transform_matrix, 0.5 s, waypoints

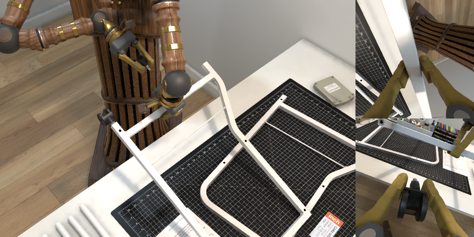R 312 109 985, 52 75 -40, 82 -57 0, 26. L 504 181 977, -35 -21 -91, -59 -70 39, 16. Camera 1299 252 1878, -65 -2 -76, -5 100 1
right matrix: 0.230 0.820 0.524 0.312 0.330 -0.572 0.751 0.109 0.916 0.000 -0.402 0.985; gripper: 0.026
left matrix: 0.723 -0.595 -0.352 0.504 -0.681 -0.701 -0.213 0.181 -0.120 0.394 -0.911 0.977; gripper: 0.016

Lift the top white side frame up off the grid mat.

right matrix: 0.224 0.827 0.516 0.313 0.322 -0.563 0.761 0.166 0.920 -0.005 -0.392 1.011; gripper: 0.000
left matrix: 0.793 -0.514 -0.326 0.560 -0.597 -0.760 -0.255 0.159 -0.117 0.397 -0.910 0.978; gripper: 0.000
